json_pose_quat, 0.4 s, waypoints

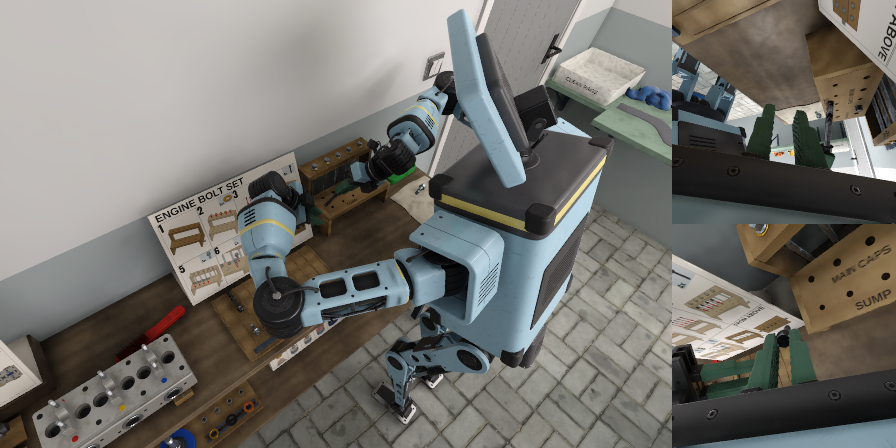R 425 128 211, 56 32 -76, -23 -83 -52, 13. L 415 236 181, -22 -61 -76, 78 -58 23, 21. Base. Camera -86 753 1002, 42 -50 -76, -71 -70 7
{"right": {"position": [0.425, 0.128, 0.211], "rotation": [0.228, -0.919, 0.187, -0.260], "gripper": 0.013}, "left": {"position": [0.415, 0.236, 0.181], "rotation": [0.246, 0.854, 0.388, -0.243], "gripper": 0.021}, "base": [0.000, 0.000, 0.000]}

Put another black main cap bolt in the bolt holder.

{"right": {"position": [0.487, 0.050, 0.214], "rotation": [0.053, -0.981, 0.088, -0.166], "gripper": 0.000}, "left": {"position": [0.381, 0.319, 0.124], "rotation": [0.141, 0.952, 0.230, -0.141]}}
